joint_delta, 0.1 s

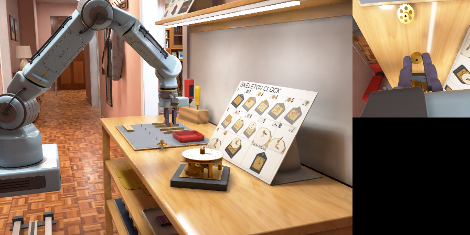R joints 22 37 31 101 -40 58 -94, 574 -7 125, 0 0 -100, 99 15 0, 19. Torso joints 503. Base. Camera 168 -1255 387, 33 93 -19, 94 -33 0

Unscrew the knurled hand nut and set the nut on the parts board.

R415503464507521470684481 B500500500
